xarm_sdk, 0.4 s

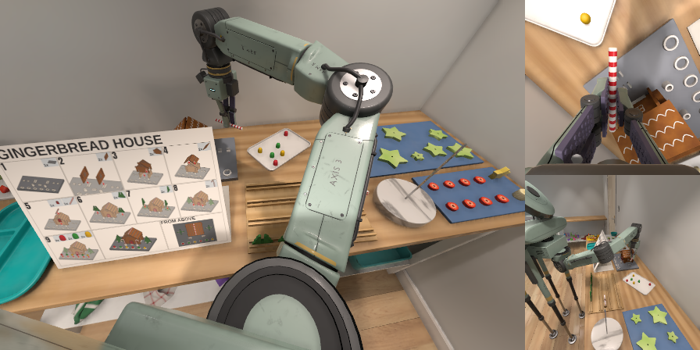R 723 245 994, 0 0 -100, -96 28 0, 8. Base. Head 13 50. Camera 231 17 1343, 63 14 -77, 22 -98 0
arm.set_servo_cartesian([723.4, 245.2, 993.6, 180.0, 0.0, -106.1])
arm.set_gripper_position(60)
base.move(0.0, 0.0, 0.0)
head.move(12.6, 50.0)

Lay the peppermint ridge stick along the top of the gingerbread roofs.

arm.set_servo_cartesian([706.7, 289.8, 1006.5, 180.2, 0.0, -124.1])
arm.set_gripper_position(58)
base.move(-0.1, -0.3, 0.0)
